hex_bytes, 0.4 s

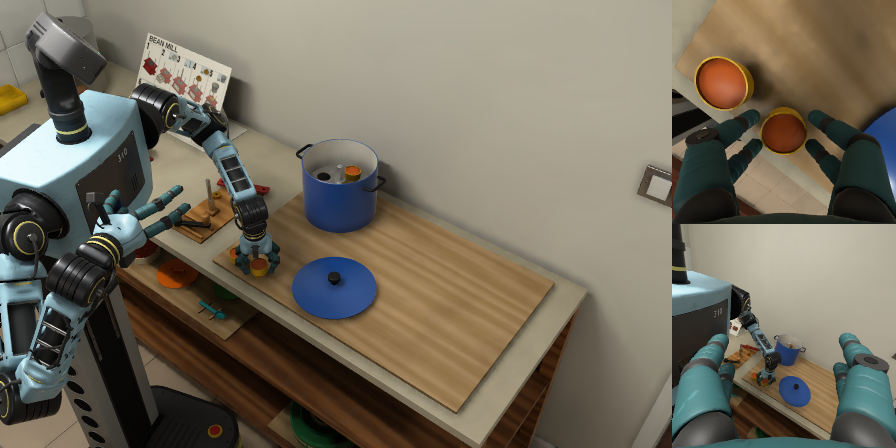R -334 771 927, 28 10 96, 93 -27 -24, 112, tips 19 -66 131, 19 66 131, -19 66 131, -19 -66 131. L -213 1312 1310, -1 99 14, 100 0 7, 49, tips 19 33 131, 19 -33 131, -19 -33 131, -19 33 131. Base. Camera 1363, 0 66 75, 100 0 0

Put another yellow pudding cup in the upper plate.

800800800800800800000800800800800800800800800800800800800800800800800800800B1E800799800800870800800869800800790800800800800
